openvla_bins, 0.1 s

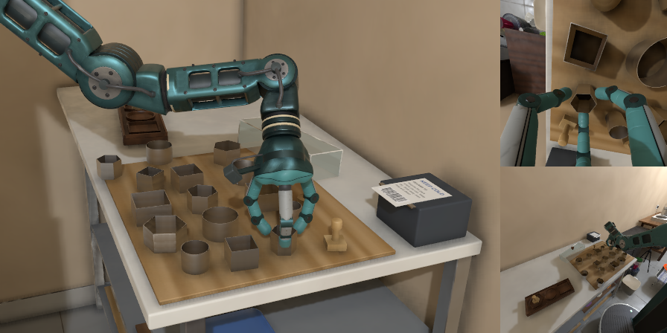R 53 102 997, 3 93 37, -4 -37 93, 43, tips 0 -30 152, 26 15 152, -25 15 152. Camera 541, 2 -91 -40

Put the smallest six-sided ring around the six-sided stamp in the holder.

128 128 128 128 128 128 60 128 129 128 127 128 128 129 128 128
